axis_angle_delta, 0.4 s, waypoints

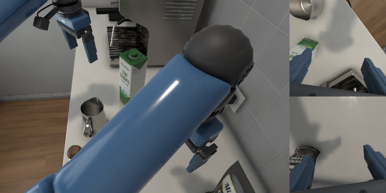R 685 -199 223, 5 0 -100, 17 98 1, 94. L 685 208 225, 11 -2 -99, -12 99 -3, 94. Camera 486 -270 565, 50 46 -73, 75 -65 10

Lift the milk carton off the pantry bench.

right position: 0.3 5.5 1.2; rotation: 0.15 -0.19 -0.97 32.4
left position: -0.1 -2.7 -1.0; rotation: -0.32 -0.51 0.80 35.3
